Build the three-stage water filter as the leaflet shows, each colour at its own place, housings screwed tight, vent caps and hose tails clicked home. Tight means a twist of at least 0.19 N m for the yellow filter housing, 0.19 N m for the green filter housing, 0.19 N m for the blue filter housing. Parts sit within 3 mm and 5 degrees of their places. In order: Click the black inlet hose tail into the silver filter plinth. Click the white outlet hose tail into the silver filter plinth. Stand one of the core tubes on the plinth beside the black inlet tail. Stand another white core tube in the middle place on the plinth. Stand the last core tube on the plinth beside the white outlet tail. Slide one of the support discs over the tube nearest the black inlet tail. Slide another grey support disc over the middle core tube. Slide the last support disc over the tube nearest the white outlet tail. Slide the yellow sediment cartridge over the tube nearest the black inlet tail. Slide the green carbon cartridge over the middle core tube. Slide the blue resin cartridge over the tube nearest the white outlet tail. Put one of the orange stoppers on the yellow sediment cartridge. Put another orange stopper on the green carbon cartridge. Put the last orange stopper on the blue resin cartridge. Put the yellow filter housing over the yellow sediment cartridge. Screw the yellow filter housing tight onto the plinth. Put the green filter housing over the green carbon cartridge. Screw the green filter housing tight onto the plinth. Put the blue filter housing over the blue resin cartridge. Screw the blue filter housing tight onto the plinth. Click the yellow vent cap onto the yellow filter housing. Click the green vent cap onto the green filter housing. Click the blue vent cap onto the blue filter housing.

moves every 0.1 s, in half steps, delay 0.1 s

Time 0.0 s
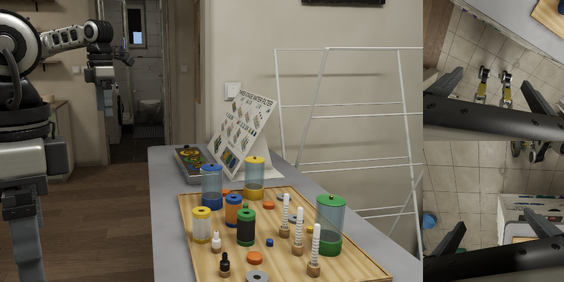C515 R449549335500600500455500589110e387510301 L423537488500600500545500411110e359493520

hold
R500496500 L500496500
R500484500e500484500 L500484500e500484500
R500468500e500466500 L500468500e500466500
R500454500e500456500 L500454500e500456500
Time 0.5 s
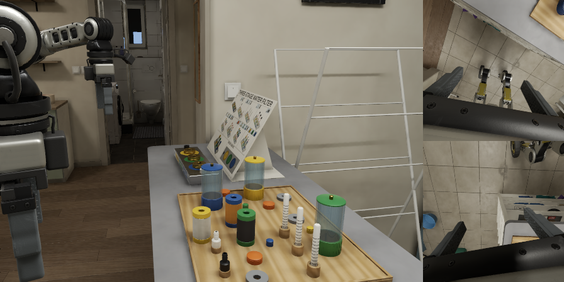C515 R449546335499600500455500589110e388509301 L423534488500600500545500411110e359492520

R500446500e502458500 L500446500e500454498
R500452500e502458500 L500452500e500456498
R500458500e500458500 L500458500e500458500
R500460500e500458500 L500460500e500458500
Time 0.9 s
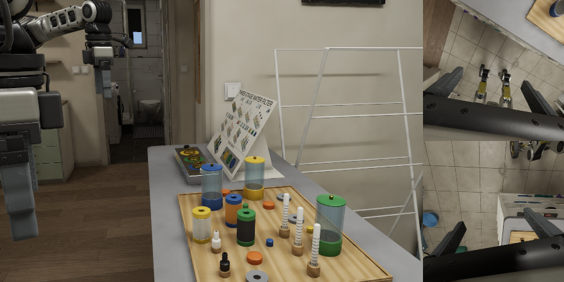C515 R449535335499600500455500589110e388500301 L423523488500600500545500411110e359482520

R500458500e500458500 L500458500e500458500
R500460500e500458500 L500460500e500460500
R500464500e500460500 L500464500e500462502
R500474500e498460500 L500474500e500464504
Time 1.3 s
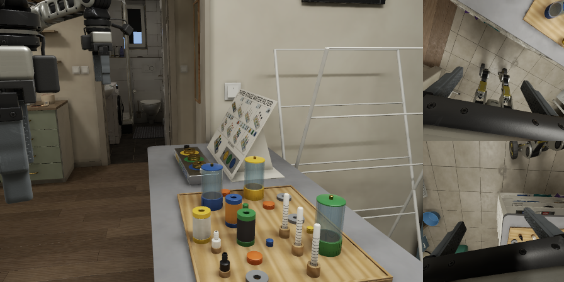C515 R449526335499600500455500589110e388490301 L423514488500600500545500411110e359473520

R500488500e498476500 L500488500
R500496500 L500498500
hold
hold
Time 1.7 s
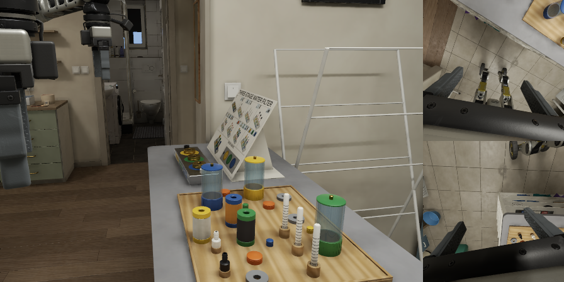C515 R449524335500600500455500589110e387485301 L423512488500600500545500411110e359468520

hold
hold
R502502502
R506504504500500498500
R513506509502500496500
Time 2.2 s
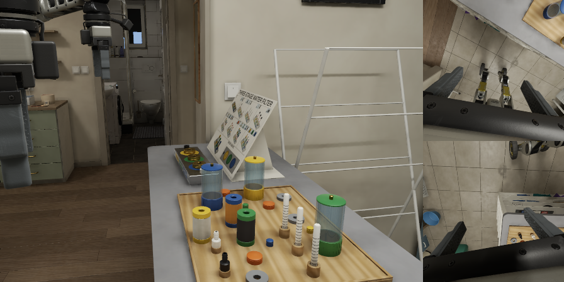C515 R449524335499600500455500589110e388485301 L423512488500600500545500411110e359468520

R521510513505500492500
R529516518507498490500e516520499
R532520524507498488500e522528499
R540522533509498487500e528530502
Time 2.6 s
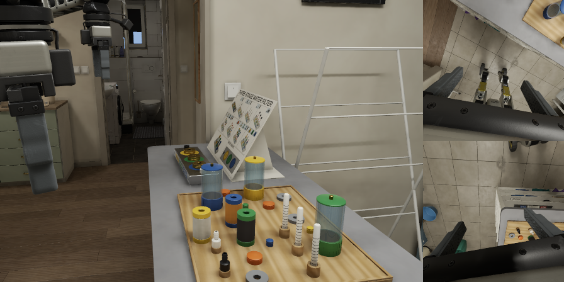C515 R454527338505600504454499589110e390488301 L423512488500600500545500411110e359468520

R547522543509498483500e528532502
R553522552511496481500e532536504
R558520560513496479500e538538509
R561518570516494477500e543542513
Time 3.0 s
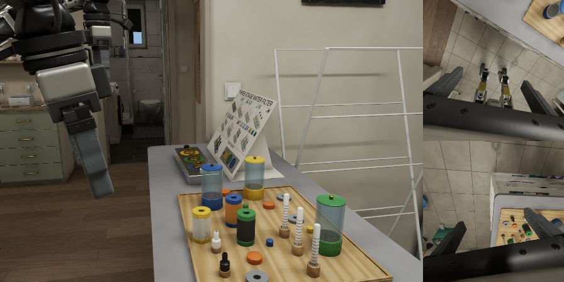C515 R465532348518598512452498588110e396495302 L423512488500600500545500411110e359468520

R562514584520492475500
R563506599522492473500
R565500613522490469500
R565492629521482459500e556544536
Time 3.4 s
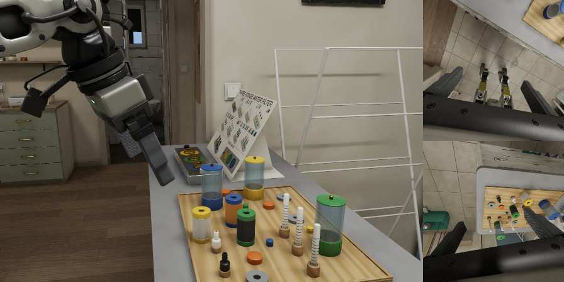C515 R478534368535590527447495585110e407505306 L423512488500600500545500411110e359468520

R565482639517472449500e551536540
R555470640510464439500e545532539
R539464631503458430500e536528535
R522456622499456424500e526524528
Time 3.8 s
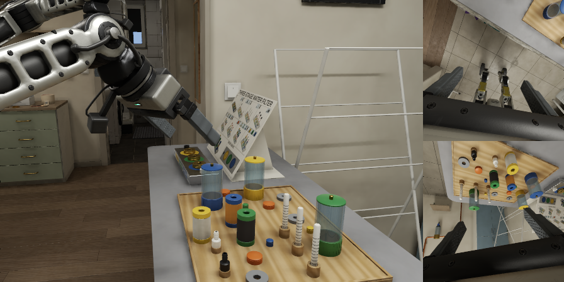C515 R491530398558567546430511570110e419514315 L423512488500600500545500411110e359468520

R509448611499458422500e519520521
R502440594499462422500e515510517
R499436572499468424500e509502511
R499438548499472430500e504492502
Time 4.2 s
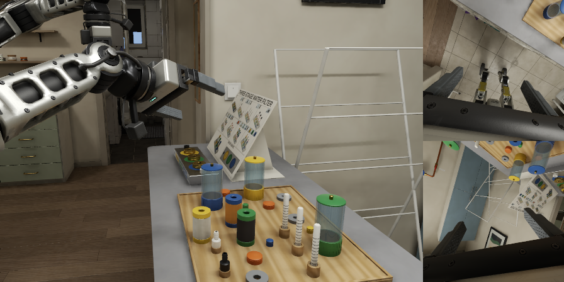C515 R493518420569530566431553549110e424518321 L423512488500600500545500411110e359468520

R498446526498474436500e498484496
R495460512494474441500e493476487
R483480507489470449500e489474483
R472504506481466455500e489478485
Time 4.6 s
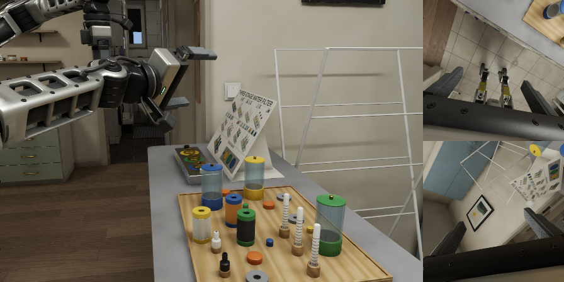C515 R492508426561501579455582535110e424515320 L423512488500600500545500411110e359468520

R462530501473462460500e487480485
R454554497466458466500e487482485
R447572490458456473500e489482487
R443576490453454479500e495480492
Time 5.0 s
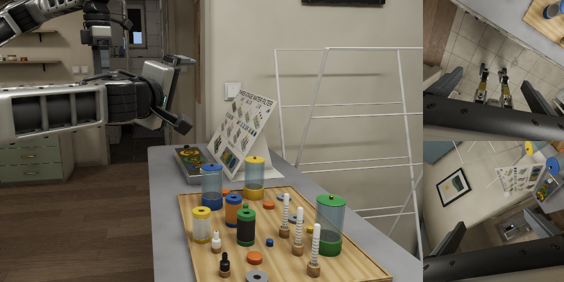C515 R483516426536505593474597504110e421510317 L423512488500600500545500411110e359468520

R440568492453452485500e506478500
R442548496455452489500e513478511
R448532494457454491500e519472519 Le500498500
R459524487457460491500e519466521
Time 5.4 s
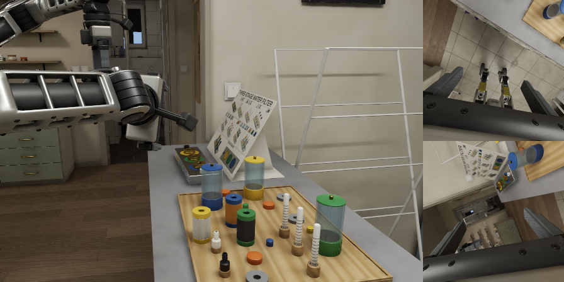C515 R471529424504535593491593465110e422506317 L423512488500600500545500411110e359468520

R470520474455468491500e517464521
R481520461450474493500e513462519
R491516449448480492500e509460517
R500510440450486493500e507466515
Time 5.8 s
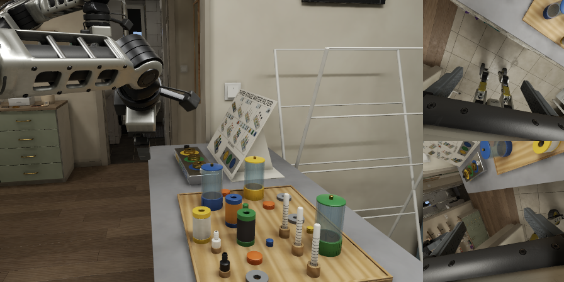C515 R465533417488566574508575435110e425498321 L423512488500600500545500411110e359468520

R506504434450492493500e503466512
R511500431452496493500e501464512
R515492429454500493500e497464510
R515484429458502493500e497466510
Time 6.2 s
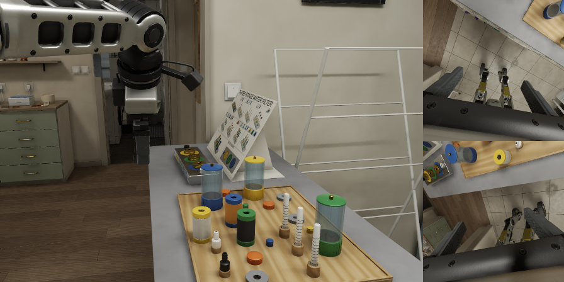C515 R467534403489589545516546413110e425491324 L423512488500600500545500411110e359468520

R515480433460504493500e495468508
R512478437464508494500e495472508
R512476443468508494500e494474506
R510476449474508496500e494478504
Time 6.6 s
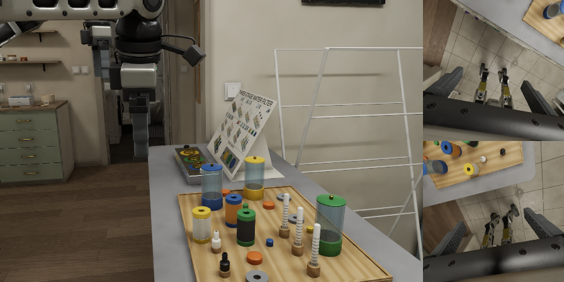C515 R470530388496598518513519403110e424484325 L423512488500600500545500411110e359468520

R507478456478508497500e496482504
R504482466482506497500e496486504
R504486474486506497500
R503490482490504497500
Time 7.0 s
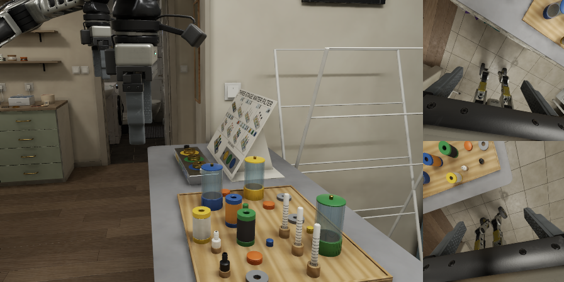C515 R472525379499600503508504400110e423480326 L423512488500600500545500411110e359468520

R503494490
hold
hold
hold
B501500504
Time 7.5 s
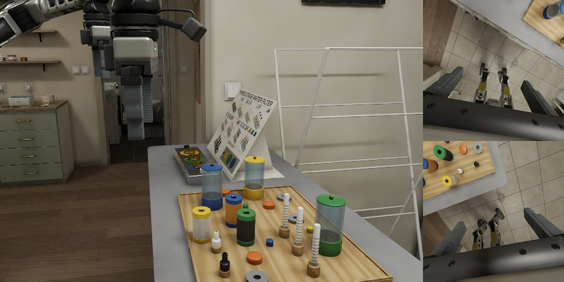C515 R472524377500600500507500400110e423479326 L423512488500600500545500411110e359468520

B502500515
B505500529
R500500504 B507500542
L500500504 B509501552
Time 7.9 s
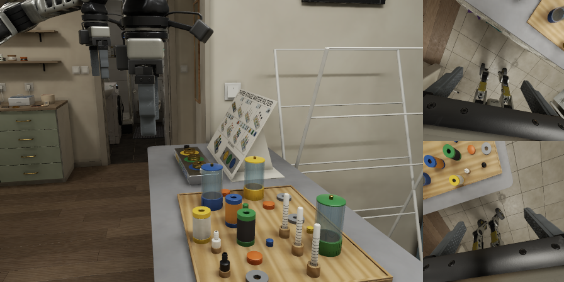C515 R475524386500600501513501401110e427479330 L420512494500600500550500413110e355468521

B510501561
R500498502 L498500502 B511501568
B512500573
R500500502 B512500575
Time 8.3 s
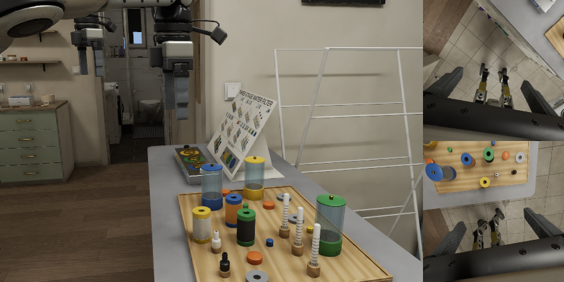C515 R482524417500600500532500405110e445479351 L406512512500600500566500425110e339468526

B512501574
B511501570
B510501564
B509501556
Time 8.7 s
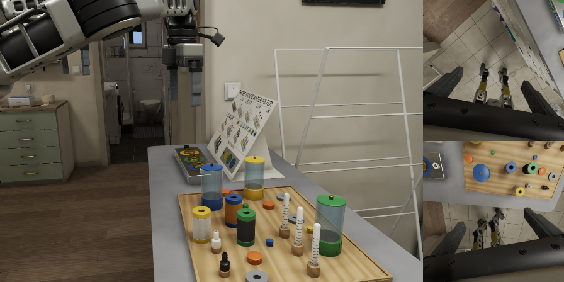C515 R482524453500600500552500415110e460479380 L388512529500600500581500441110e319468527

B508500546
R500500498 B506500534
L502500498 B503500520
R500500496 B502500507
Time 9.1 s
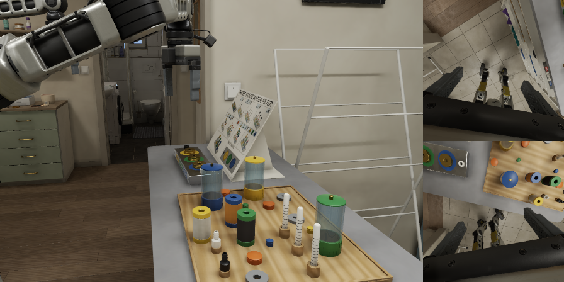C515 R478524473500600500562500422110e467479401 L375512536500600500588500452110e305468526

R500500494 L502498498 B508500495
R502500498 B520500486
B533499478
R504504504 B545499471
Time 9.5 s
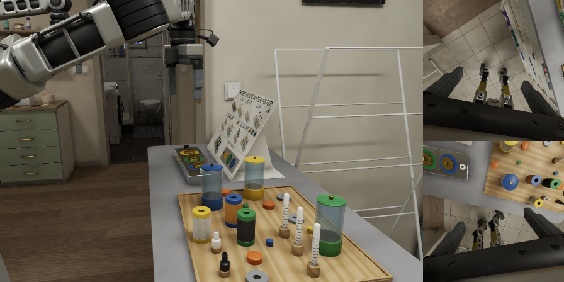C515 R482523474500600501561500421110e469479403 L380511540500600500586500450110e308468530

L504502502 B554499465
B560498461
L502502500 B562497459
B562497459
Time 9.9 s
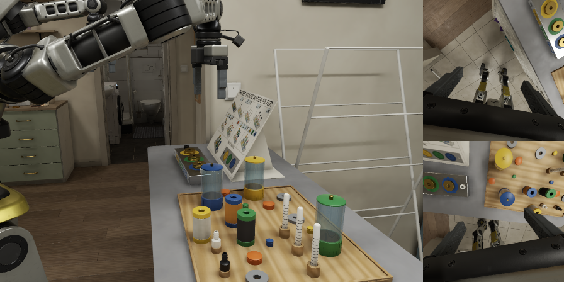C515 R499524479500600500552500414110e478479409 L406512556500600500580500441110e331468552

B558498462
B551499466
B541499472
R498498498 B530499480
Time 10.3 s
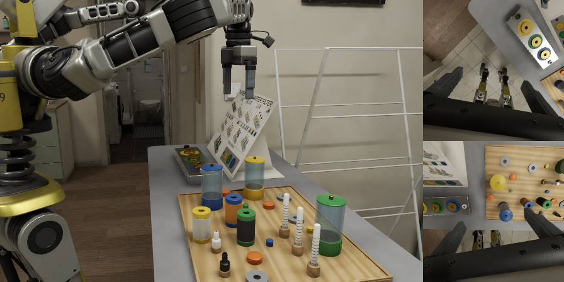C515 R518524482500600500542500409110e489479415 L433512569500600500573500432110e360468574

B518499488
R498498500 L496498500
hold
hold
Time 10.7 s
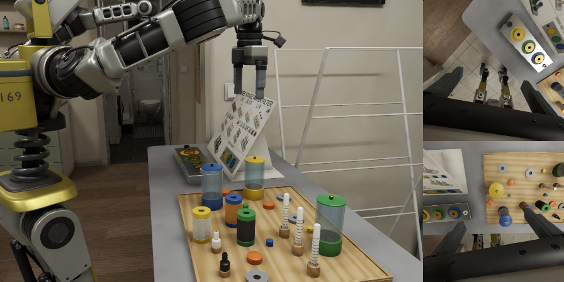C515 R523524482500600500539500408110e493479417 L441512572500600500571500430110e371468581

hold
hold
hold
hold
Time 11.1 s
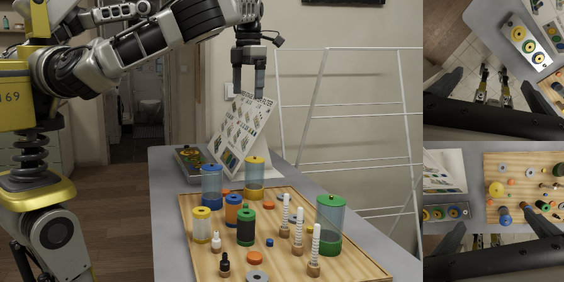C515 R523524482500600500539500408110e493479417 L441512572500600500571500430110e370468581

R497510486500508496500 L482500495
R494520468502518494460 L465500490
R491528453503526490460e492548445 L451498485
R490534443503532488460e488564439 L443498484
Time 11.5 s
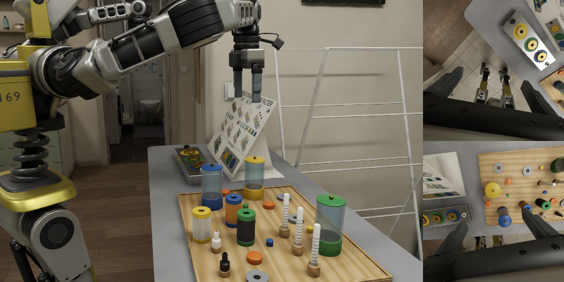C515 R522527478503600501531500405087e492482413 L436512570500600500571500430110e366468582

R490540439503534488460 L437500484
R490538439501536486460 L433500481
R490536439499536486460 L431500481
R490536439499534486478 L431500481e440502504
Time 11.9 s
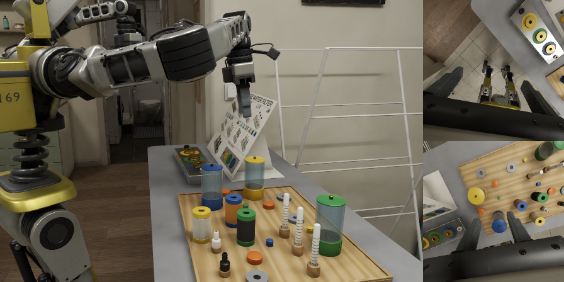C515 R520535465514599501505500400035e488496400 L422512566500600500571500430110e354469584

R488538437499534488500 L435500482e444500500
R488538435499534488500 L441500482
R490538437497534488500e460552463 L449500485
R488538437495536488500e456538463 L459500489
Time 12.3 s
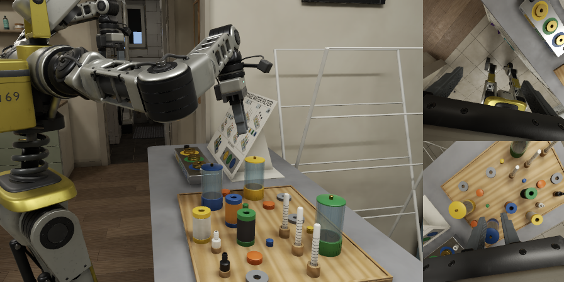C515 R518543451523597496479501402028e481511390 L408512562500600500571500430110e342470585

R488538435495536488500e454530467 L476500494
R488538435495534488500e452522469
R488538435493534489500e454510471
R486538435493534489500e452502471
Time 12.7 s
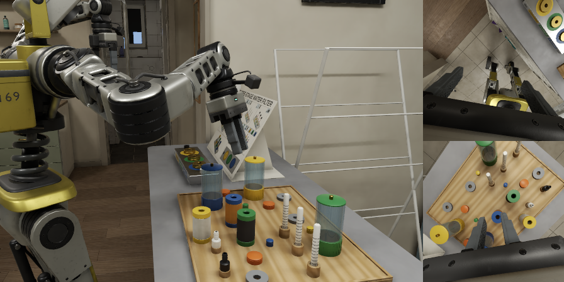C515 R515552436529594485454500411028e471518382 L404512561500600500571500430110e337471585

R486536435493534489500e454490473
R486536435491534489500e458488475
R486536435491534489500e459492479 L500500500
R486536435491534491500e463490481
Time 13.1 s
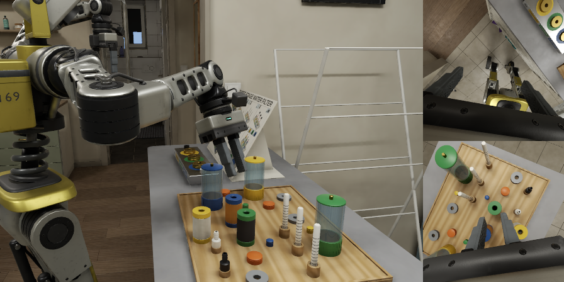C515 R512560422531590471432500427028e461517376 L404512561500600500571500430110e337471585

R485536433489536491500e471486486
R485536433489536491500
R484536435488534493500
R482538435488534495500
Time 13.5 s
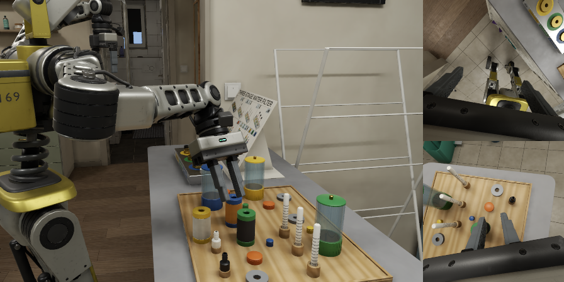C515 R509568407527586456415500447028e453515373 L404512561500600500571500430110e337471585

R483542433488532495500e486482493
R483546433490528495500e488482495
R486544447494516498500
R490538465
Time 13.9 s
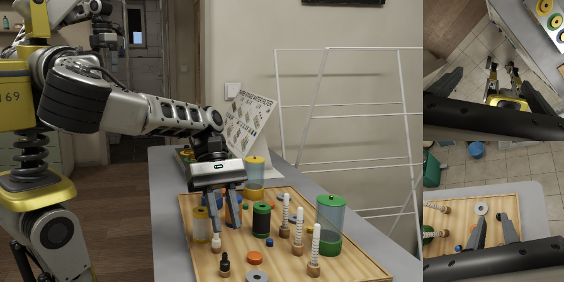C515 R506577393519581444405500467028e450512371 L404512561500600500571500430110e337471585

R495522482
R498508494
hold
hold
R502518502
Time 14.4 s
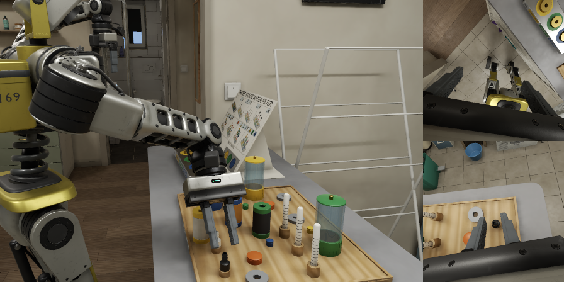C515 R505581389519581444405500468028e448511371 L404512561500600500571500430110e337471585

R502534502
R502534502
R500524500
hold
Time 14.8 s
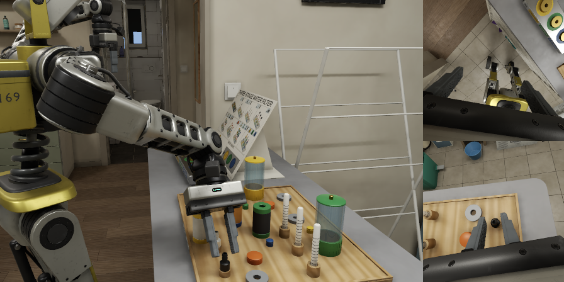C515 R505587390519581444405500468028e451511372 L404512561500600500571500430110e337471585

hold
R500500500
R500500500500500502472
hold
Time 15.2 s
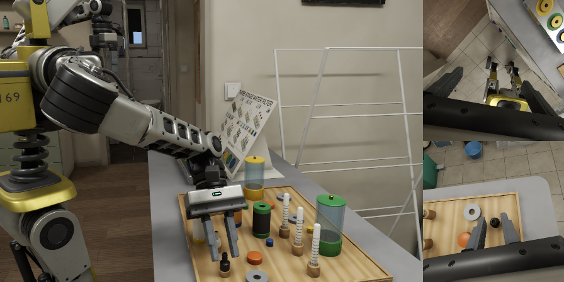C515 R505588390519581444405500468028e452511372 L404512561500600500571500430110e337471585

hold
hold
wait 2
R500472500e482506495
R500444506
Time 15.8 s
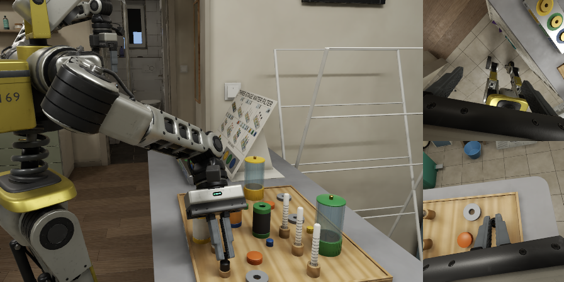C515 R505588390518581444405499468009e452511372 L404512561500600500571500430110e337471585

R502434528502490500500
R506436553502480500500
R509446577504472502500
R508456593506466504500
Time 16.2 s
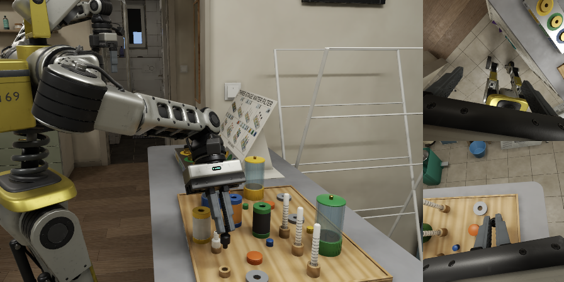C515 R506575396523582447408500461009e449511371 L404512561500600500571500430110e337471585

R507464597510464507500e541504515
R506468595512464507500e541510519
R504468592513466509500
R502470590513466513500
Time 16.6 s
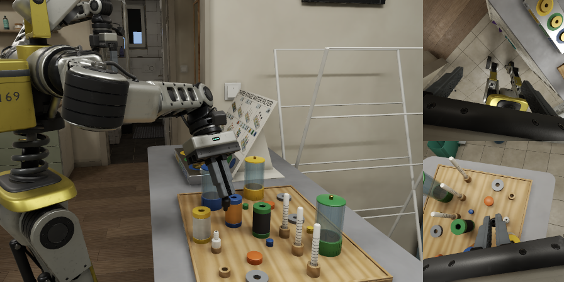C515 R507566416532586459422500438009e458512374 L404512561500600500571500430110e337471585

R500472590515466515500
R498472588515468515500
R496470586513468517500
R496470586511468519500
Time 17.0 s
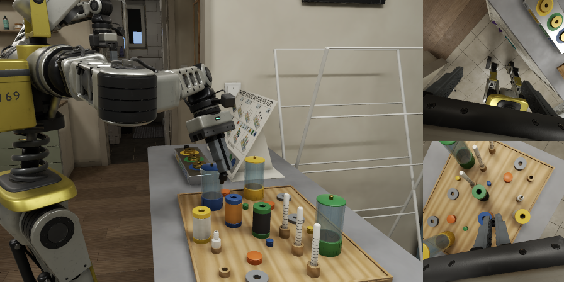C515 R507560436530592477440500420009e468511380 L404512561500600500571500430110e337470585

R494472586511468519500
R492474586511468519500
R490480586509468517500
R490488588507468517500
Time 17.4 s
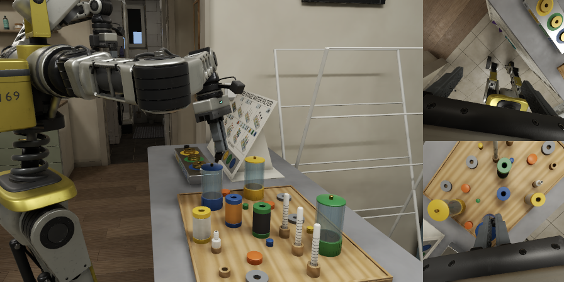C515 R505553455521597490461499408009e480507390 L404512561500600500571500430110e337470585

R488500589505466516500
R488508589503464514500
R488514591503464510500
R486518593501464508500e540482583
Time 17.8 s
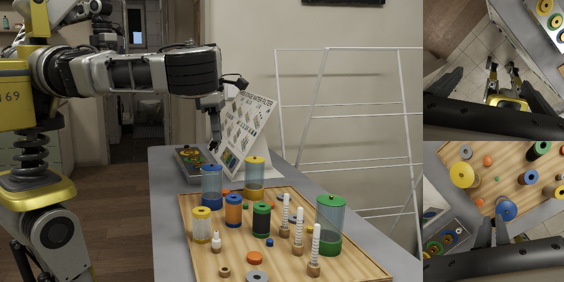C515 R502553474510599497486499401009e492503404 L404512561500600500571500430110e337470585

R486518595502462504500e536482589
R488516595502462500500e530488590
R486518593502462496500e522490586
R484518591503462492500
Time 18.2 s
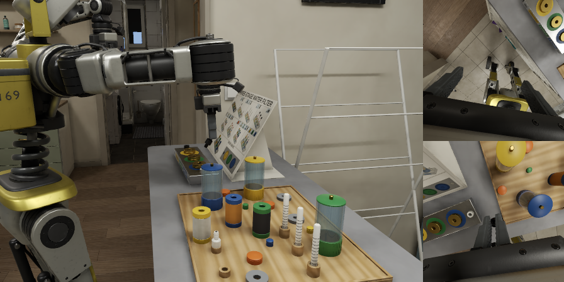C515 R499556495507600500515499401009e500500423 L404512561500600500571500430110e337470585

R484514591505464490500
R486514589505466488500
R486516587507466484500
R484516587509466483500
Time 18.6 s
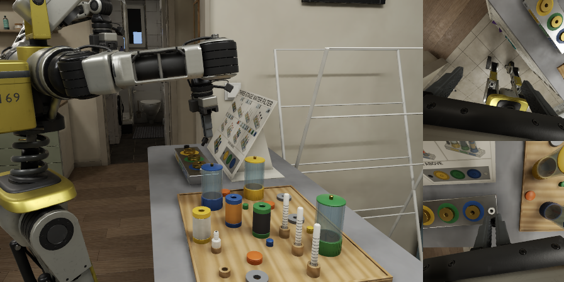C515 R496560515513599505541499409009e502499441 L404512561500600500571500430110e337471585

R482514585511466483500
R482512583513468483500
R482512583515468485500
R480514583515468485500
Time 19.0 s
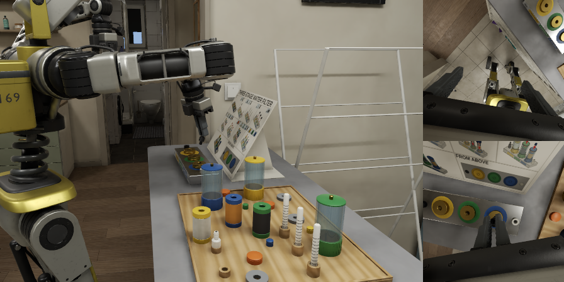C515 R492563534523596517563499422009e501500456 L404512561500600500571500430110e337471585

R478512583515468485500e489508547
R476512585517468487500e487506545
R474512584517468489500
R474514584517466489500
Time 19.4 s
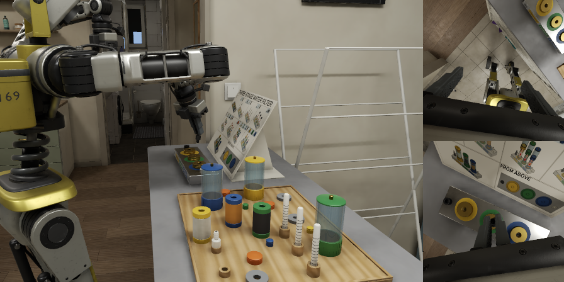C515 R487566552526590534580500440009e498502467 L404512561500600500571500430110e337470585

R472514588517466491500
R468514590515466493500
R464518594512472495500
R464520594510482497500
